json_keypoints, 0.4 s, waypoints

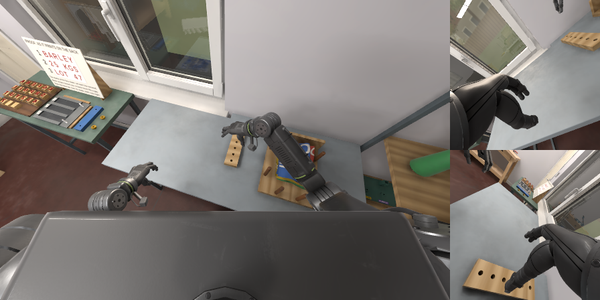R 467 -36 197, 5 7 -100, 50 86 9, 81, tips 12 -11 103, 20 89 104, 5 89 105, -8 34 55, -17 32 50. L 315 301 161, 20 -3 -98, -97 14 -20, 40, tips 12 -13 104, 20 -66 105, 5 -66 105, -8 -34 55, -18 -33 50. Base. Head 0 62. Camera 116 1 760, 47 0 -88, 0 -100 0
{"right": {"points": [460.9, -44.3, 316.7, 442.0, -79.2, 192.7, 491.9, 7.8, 201.6], "thumb": [12.4, -10.9, 103.1], "index": [20.2, 89.4, 104.1], "middle": [5.2, 89.2, 105.3], "ring": [-8.2, 33.9, 55.2], "little": [-17.5, 32.4, 50.0]}, "left": {"points": [290.4, 304.0, 278.6, 285.3, 304.8, 154.9, 343.8, 296.4, 167.2], "thumb": [12.4, -12.6, 104.4], "index": [20.3, -65.6, 105.1], "middle": [5.3, -65.6, 105.4], "ring": [-8.4, -34.3, 55.4], "little": [-17.9, -32.8, 49.8]}, "base": [0.0, 0.0, 0.000], "head": [0.001, 1.081]}

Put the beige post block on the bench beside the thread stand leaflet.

{"done": true}
